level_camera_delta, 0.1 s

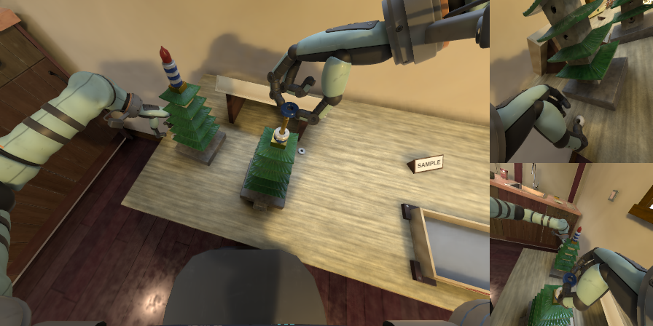R 58 166 165, -30 92 -26, -70 -3 72, 11, tips 14 22 90, 14 54 92, 5 37 56. L -236 429 335, 14 97 -21, -83 0 -56, 22, tips 14 -16 90, 14 -63 92, 6 -37 63. Base. Head 0 46. Camera 453, 0 89 46, 100 0 0

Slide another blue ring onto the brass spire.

R500509501500500500497t500501499i500497499m500500500 L500517501500500500501t499500500i500500500m500500499 B500500500
